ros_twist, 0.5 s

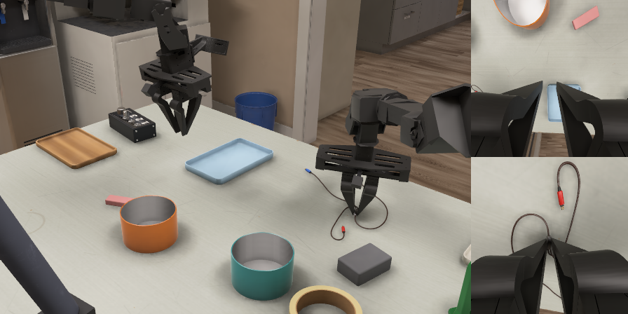R 505 -128 18, 8 4 -100, -31 95 1, 5. L 380 153 145, 9 -7 -99, 22 97 -4, 18. Camera -248 -401 512, 73 51 -45, 57 -82 0

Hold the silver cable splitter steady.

right_twist: {linear: {x: -0.016, y: 0.065, z: 0.001}, angular: {x: -0.08, y: -0.05, z: 1.22}}
right_gripper: {position: 0.003}
left_twist: {linear: {x: -0.008, y: -0.002, z: -0.031}, angular: {x: -0.09, y: -0.17, z: -0.45}}
left_gripper: {position: 0.018}
